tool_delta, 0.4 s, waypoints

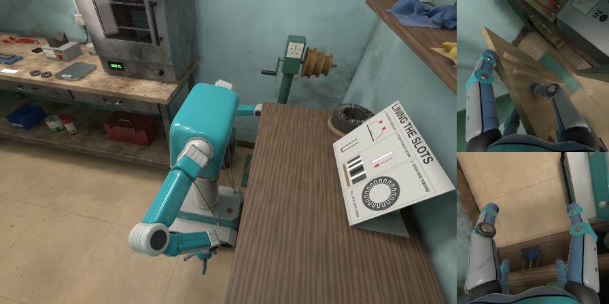R -97 1097 393, -24 97 6, 93 22 28, 126, tips 0 -73 123, 72 0 123, 0 72 123, -72 0 123. L 345 1029 1211, 52 84 -15, -27 0 -96, 3, tips 0 5 122, 75 0 122, 0 -12 122, -84 0 118. Base. Camera 1605, 2 71 71, 100 -3 0

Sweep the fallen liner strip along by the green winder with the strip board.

R500500500500500500500t500500500i500500500m500500500r500500500 L514499507501500500497t500477482i500500500m500534471r500500500 B500500500
